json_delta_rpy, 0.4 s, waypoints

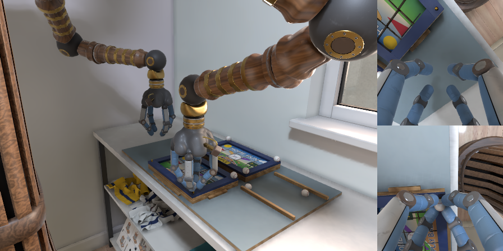R 377 -136 75, 0 0 -100, -66 75 0, 15, tips 0 -18 178, 17 0 178, 0 17 178, -17 0 178. L 462 228 125, 0 0 -100, -100 0 0, 44, tips 0 32 179, 32 0 179, 0 -32 179, -31 0 178. Base. Camera -50 -713 488, 55 78 -31, 82 -58 0

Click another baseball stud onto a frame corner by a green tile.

{"right": {"position": {"x": 0.0, "y": -0.6, "z": -6.8}, "rotation": {"roll": 0.0, "pitch": 0.1, "yaw": -0.5}, "grip": 0.00, "thumb": {"thumb_x": 0.0, "thumb_y": 13.4, "thumb_z": -8.6}, "index": {"index_x": -20.0, "index_y": -2.0, "index_z": -12.0}, "middle": {"middle_x": -0.1, "middle_y": -19.4, "middle_z": -12.3}, "ring": {"ring_x": 20.0, "ring_y": 1.1, "ring_z": -12.0}}, "left": {"position": {"x": 0.0, "y": -0.1, "z": 0.1}, "index": {"index_x": 0.2, "index_y": 0.0, "index_z": 0.1}, "middle": {"middle_x": 0.0, "middle_y": -0.7, "middle_z": 0.1}, "ring": {"ring_x": -0.4, "ring_y": 0.0, "ring_z": 0.2}}, "base": {"forward": 0.1, "left": 0.1, "turn_left": 0.0}}
